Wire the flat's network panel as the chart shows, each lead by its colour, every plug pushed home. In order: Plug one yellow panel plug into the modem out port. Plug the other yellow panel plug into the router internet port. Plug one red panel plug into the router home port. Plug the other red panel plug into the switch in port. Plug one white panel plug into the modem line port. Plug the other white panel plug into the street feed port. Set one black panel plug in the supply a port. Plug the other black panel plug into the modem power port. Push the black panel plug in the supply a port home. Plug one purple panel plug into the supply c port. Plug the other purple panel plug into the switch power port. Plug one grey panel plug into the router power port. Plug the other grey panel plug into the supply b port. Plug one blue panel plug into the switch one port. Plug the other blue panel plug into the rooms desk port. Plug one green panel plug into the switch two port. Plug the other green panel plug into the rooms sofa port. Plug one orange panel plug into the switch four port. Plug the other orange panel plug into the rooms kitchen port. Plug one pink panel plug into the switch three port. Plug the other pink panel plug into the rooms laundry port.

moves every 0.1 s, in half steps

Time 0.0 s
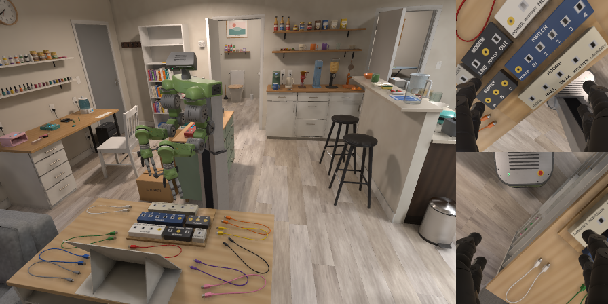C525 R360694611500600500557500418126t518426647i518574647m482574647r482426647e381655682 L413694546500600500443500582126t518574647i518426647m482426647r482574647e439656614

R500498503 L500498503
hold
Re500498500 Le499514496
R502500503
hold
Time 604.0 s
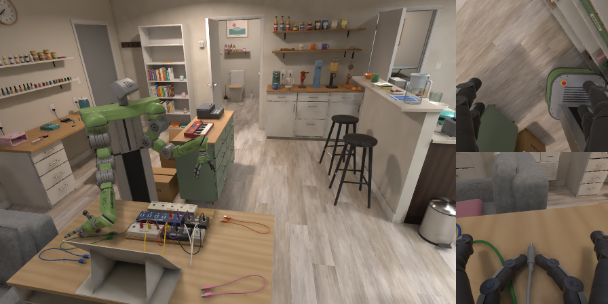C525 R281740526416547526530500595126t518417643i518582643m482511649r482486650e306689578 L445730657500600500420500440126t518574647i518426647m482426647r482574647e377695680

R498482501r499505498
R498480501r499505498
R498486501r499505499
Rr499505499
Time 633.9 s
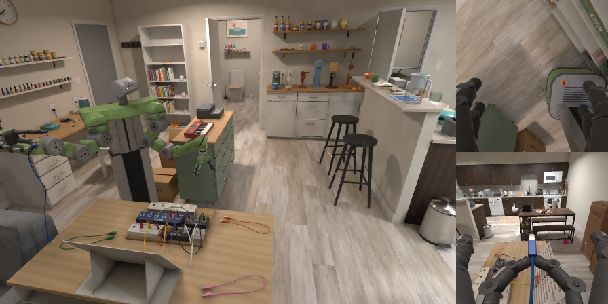C525 R295591482597513481481500402126t518416643i518582643m482509645r482491645e258625554 L445730657500600500420500440126t518574647i518426647m482426647r482574647e377695680

hold
hold
hold
R500498507
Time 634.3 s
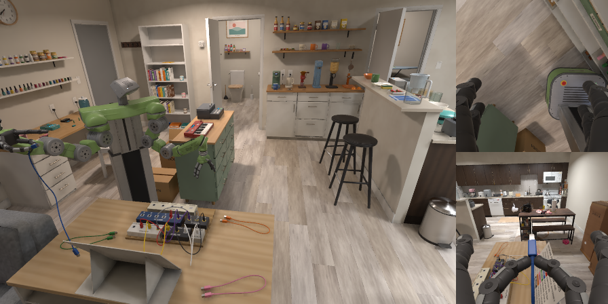C525 R295591482597513481481500402126t518416643i518582643m482509645r482491645e258625554 L445730657500600500420500440126t518574647i518426647m482426647r482574647e377695680

hold
hold
hold
hold
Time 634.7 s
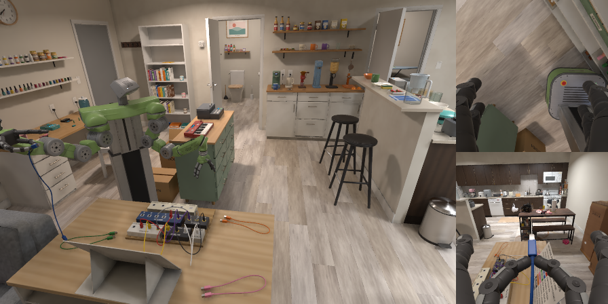C525 R295591482597513481481500402126t518416643i518582643m482509645r482491645e258625554 L445730657500600500420500440126t518574647i518426647m482426647r482574647e377695680

hold
hold
hold
hold
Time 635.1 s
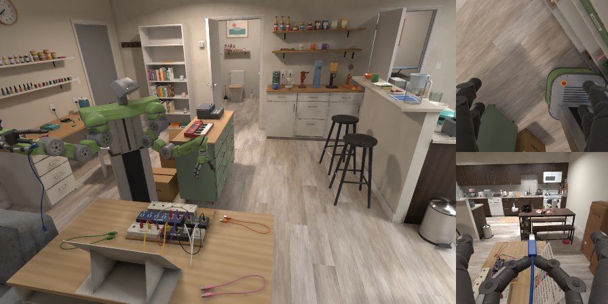C525 R295591482597513481481500402126t518416643i518582643m482509645r482491645e258625554 L445730657500600500420500440126t518574647i518426647m482426647r482574647e377695680

R502516503
R503536505
R509560509
R517574513498498501500
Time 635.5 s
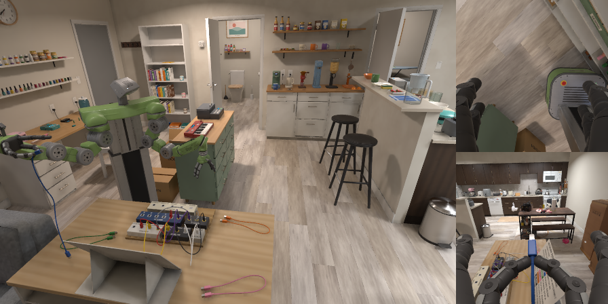C525 R296600483597513481480500402126t518416643i518582643m482509645r482491645e258633555 L445730657500600500420500440126t518574647i518426647m482426647r482574647e377695680

R534590523491496504500
R549594534480496507500
R564588545462494512500
R574580552447494518500
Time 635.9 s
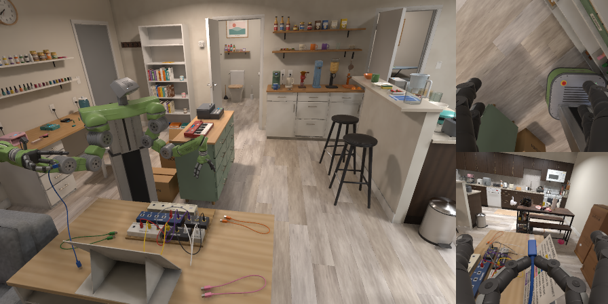C525 R307619490597516480483480404126t518416643i518582643m482509645r482491645e264655558 L445730657500600500420500440126t518574647i518426647m482426647r482574647e377695680

R582572559442494522500
R586568562444496525500
R591564562448500527500e555586539
R593562561454502528500
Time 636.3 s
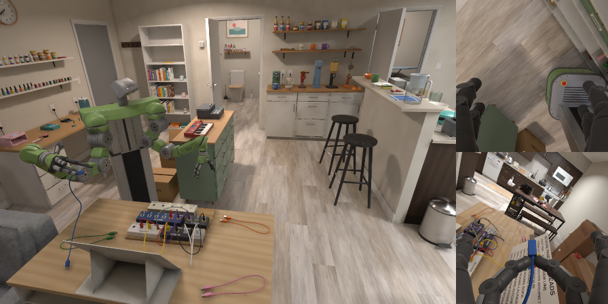C525 R325634502593523472490443419126t518416643i518582643m482509645r482491645e274675567 L445730657500600500420500439126t518574647i518426647m482426647r482574647e377695680

R593562561461502531500
R593558561464502533500
R593562561467502533500
R594562558471502535500
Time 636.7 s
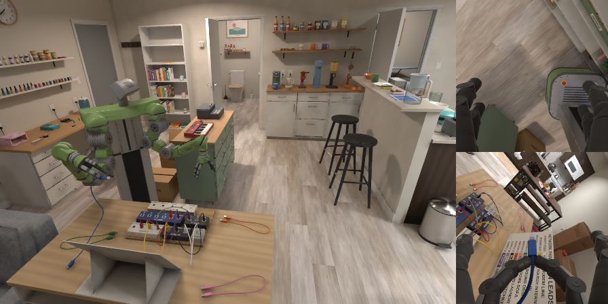C525 R344647513586535463504423436126t518416643i518582643m482509645r482491645e286688577 L445730657500600500420500440126t518574647i518426647m482426647r482574647e377695680

R594562558474504539500
R591564558477504541500
R590568556481502543500
R587570553484500546500
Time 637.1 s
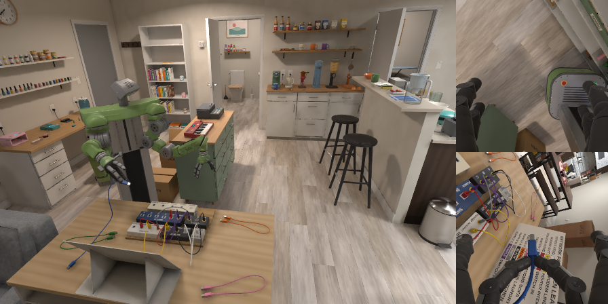C525 R362661525572552454526418449126t518416643i518582643m482509645r482491645e300695587 L445730657500600500420500440126t518574647i518426647m482426647r482574647e377695680

R587572553486498549500
R584574553488496553500
R583580551491494556500
R579582549492492557500
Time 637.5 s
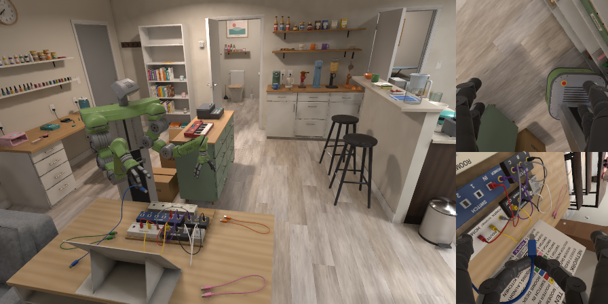C525 R379678535550571450557430457126t518416643i518582643m482509645r482491645e314697595 L445730657500600500420500440126t518574647i518426647m482426647r482574647e377695680

R573584546494488561500
R566582544497484561500
R557578538498482563500
R548574532500478562500
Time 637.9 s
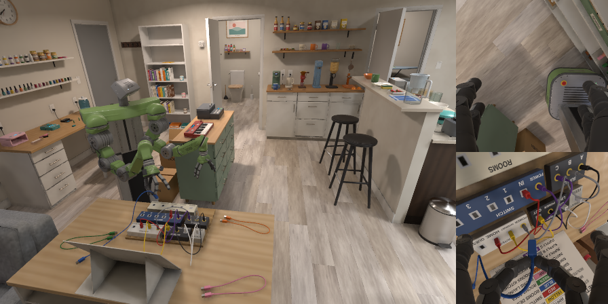C525 R392695543520586452586461467126t518416643i518582643m482509645r482491645e328694601 L445730657500600500420500440126t518574647i518426647m482426647r482574647e377695680

R536568526500476559500
R527568520501474556500
R515572514501478543500
R506576508500486527500
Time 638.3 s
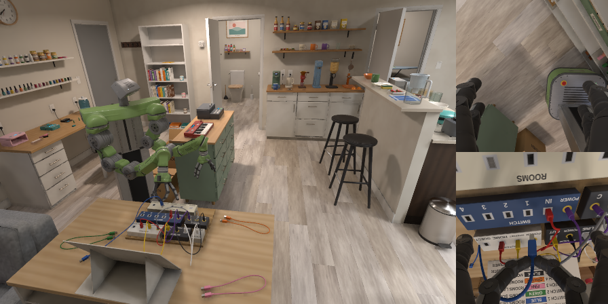C525 R396710547496589454598495482126t518416643i518582643m482509645r482491645e337691603 L445730657500600500420500440126t518574647i518426647m482426647r482574647e377695680

R501572504499494513500
R498564501500498503500
R497550500
R497536500
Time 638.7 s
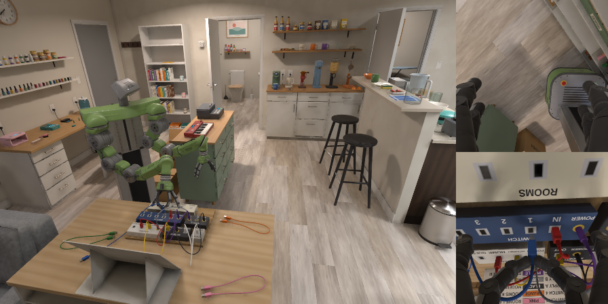C525 R396723547493588453599498483126t518416643i518582643m482509645r482491645e335698604 L445730657500600500420500440126t518574647i518426647m482426647r482574647e377695680

R498518501
hold
hold
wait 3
R495498496
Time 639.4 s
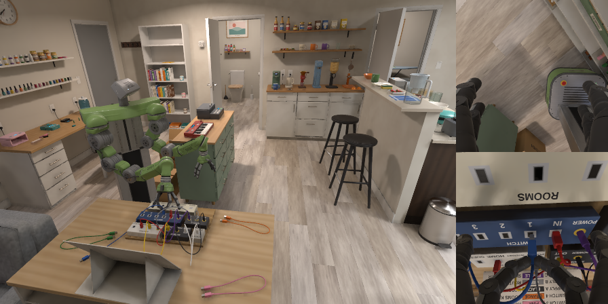C525 R396724547494588453599498483126t518416643i518582643m482509645r482491645e335699604 L445730657500600500420500440126t518574647i518426647m482426647r482574647e377695680

hold
R493498497
R496498501
hold
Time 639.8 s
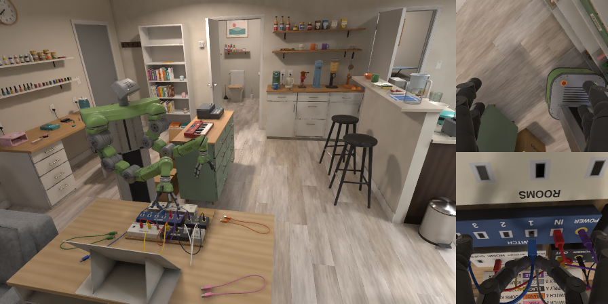C525 R396724547494588453599498483126t518416643i518582643m482509645r482491645e334699604 L445730657500600500420500440126t518574647i518426647m482426647r482574647e377695680

hold
R497500500503500500500
R497502500504500499500
R496502498504500499500
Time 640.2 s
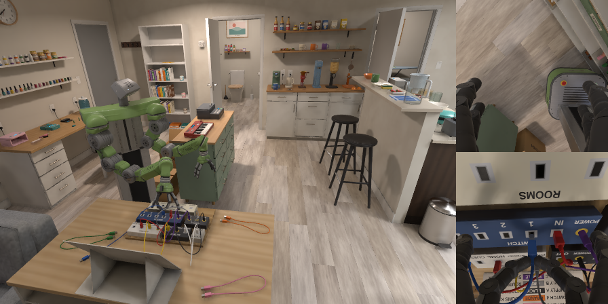C525 R396725547494589455599498483126t518416643i518582643m482509645r482491645e335699604 L445730657500600500420500440126t518574647i518426647m482426647r482574647e377695680

R497504500
R497506500
R498508501
R498506501
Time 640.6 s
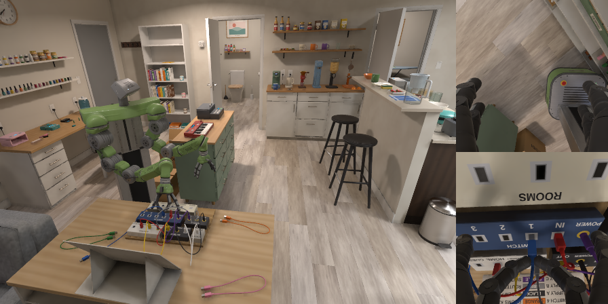C525 R396726546494589456599498483126t518416643i518582643m482509645r482491645e334699603 L445730657500600500420500440126t518574647i518426647m482426647r482574647e377695680

R498506501
R497508502
R497510502
R497510500
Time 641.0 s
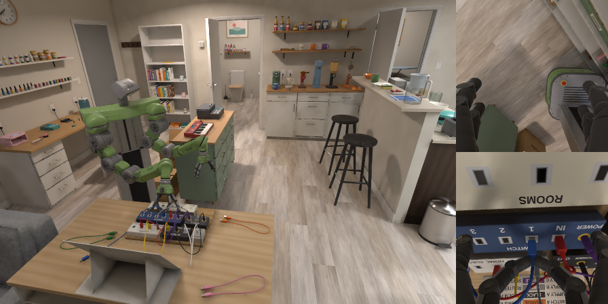C525 R396728547494589456599498483126t518416643i518582643m482509645r482491645e334700604 L445730657500600500420500440126t518574647i518426647m482426647r482574647e377695680

hold
R497504500
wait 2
R497506500
R497510500
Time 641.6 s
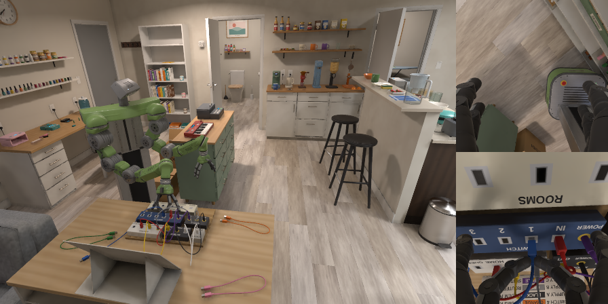C525 R396728547494589455599498483126t518416643i518582643m482509645r482491645e334700604 L445730657500600500420500440126t518574647i518426647m482426647r482574647e377695680

R497514500
R497518502
R497520502
R497518500
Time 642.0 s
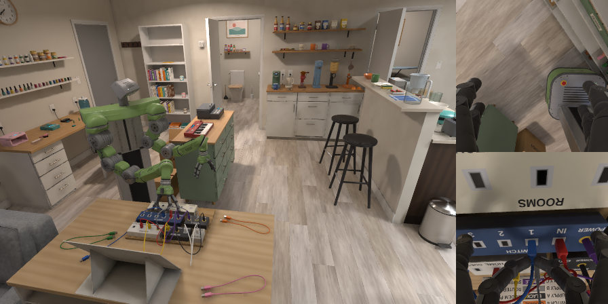C525 R396729547494589455599498483126t518416643i518582643m482509645r482491644e334700604 L445730657500600500420500440126t518574647i518426647m482426647r482574647e377695680

R497520500
R497524500m500488495
R496528501
R497532502
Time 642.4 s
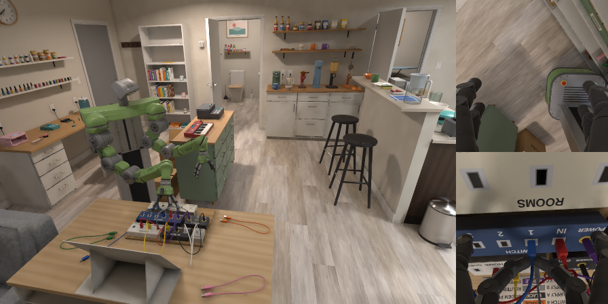C525 R396729547494589454598497483126t518416643i518582643m482509645r482491644e334701604 L445730657500600500420500440126t518574647i518426647m482426647r482574647e377695680

hold
R497532502
hold
hold
R498526501
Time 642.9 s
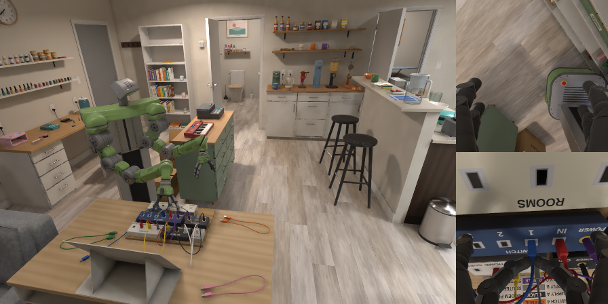C525 R396729547494588453598497483126t518416643i518582643m482509644r482491644e333701604 L445730657500600500420500440126t518574647i518426647m482426647r482574647e377695680

R498518501
R497512502
R497506502
hold
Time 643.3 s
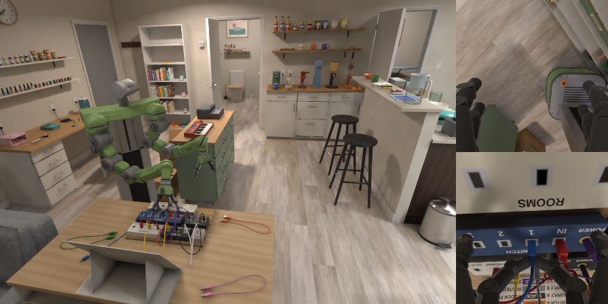C525 R396729547494589455599498483126t518416643i518582643m482509645r482491644e334701604 L445730657500600500420500440126t518574647i518426647m482426647r482574647e377695680

hold
hold
Rm500514499r500486499
R498506501m500512497r500488497
Rm500512497r500488497
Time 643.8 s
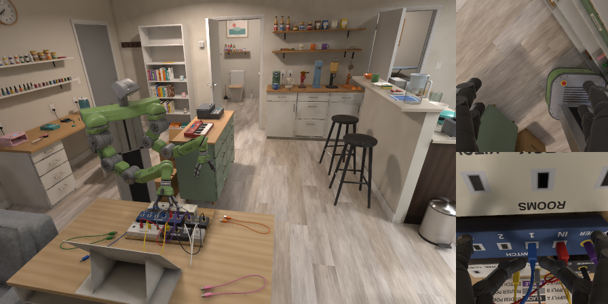C525 R396730547494589456599499483126t518416643i518582643m482518643r482482642e334701604 L445730657500600500420500439126t518574647i518426647m482426647r482574647e377695680

Rm500508500r500493501
Rm500501503r500499504
Rm500497504r500502505
Rr500504503
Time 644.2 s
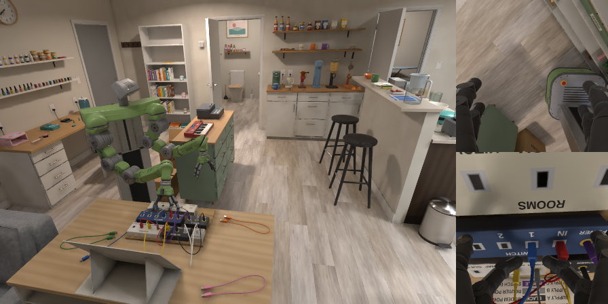C525 R396730547494589456599498483126t518417643i518582643m482521645r482479646e334701604 L445730657500600500420500440126t518574647i518426647m482426647r482574647e377695680

hold
Rt500501500m500498501
hold
hold
hold
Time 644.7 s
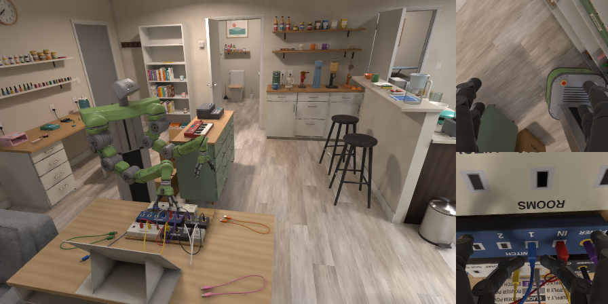C525 R396730547494589456599498483126t518418643i518582643m482518647r482482646e334701604 L445730657500600500420500440126t518574647i518426647m482426647r482574647e377695680

R497482510t500499499
R500460520
R502436530
R502424538
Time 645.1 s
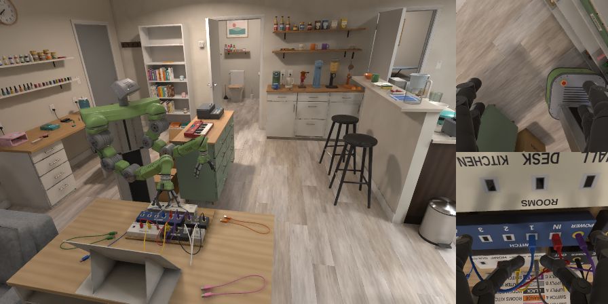C525 R396721551494589456599498483126t518417642i518582643m482518647r482482646e334698605 L445730657500600500420500440126t518574647i518426647m482426647r482574647e377695680

R504424539
R502432533
R501446526
R500462517
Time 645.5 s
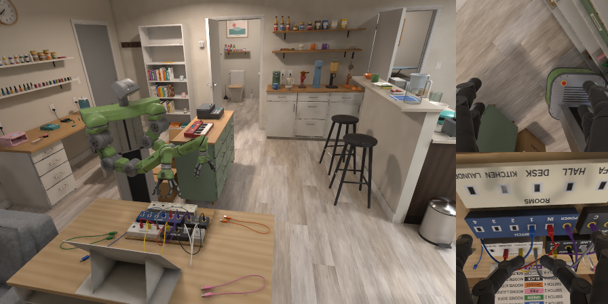C525 R397708558494589456599498483126t518417642i518582643m482518647r482482646e336689607 L445730657500600500420500440126t518574647i518426647m482426647r482574647e377695680

R500480510
R498492504
hold
hold
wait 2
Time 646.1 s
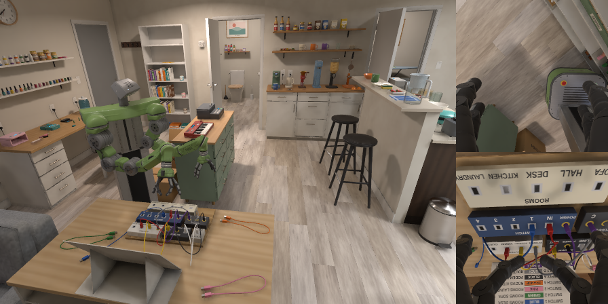C525 R397707558494589456599498483126t518417642i518582643m482518647r482482646e337687608 L445730657500600500420500440126t518574647i518426647m482426647r482574647e377695680

R498494501e492478503 L498494501e503498500
R498482501e492480503 L497482500e502484499
R496466501e494458502 L498466501e500468500
R496454501e497450500 L496454501e500454500
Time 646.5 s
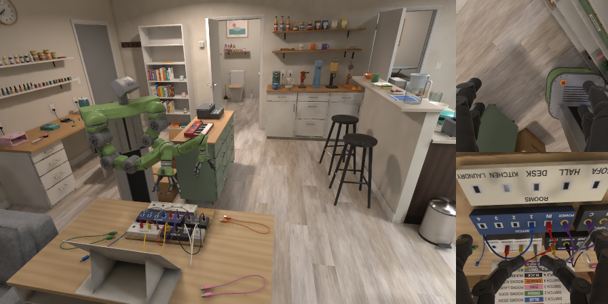C525 R398704559494589456599499483126t518417642i518582643m482518647r482482646e336682608 L445727657500600500420500440126t518574647i518426647m482426647r482574647e377692680

R497440500e500438500 L497440500e502442499
R497440500e502444499 L497438500e502442499
R497444500e502448499 L498444501e502448499
R498452501e500452500 L498452501e502454499
